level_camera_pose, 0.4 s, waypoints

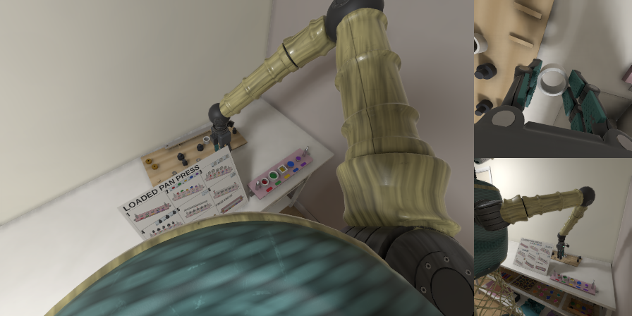R -70 751 583, -1 100 1, 60 1 -80, 45. Base. Head -20 54. Camera 852, 0 81 58, 100 0 0
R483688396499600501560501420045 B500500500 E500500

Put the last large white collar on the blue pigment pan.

R519688395500600501560501420040
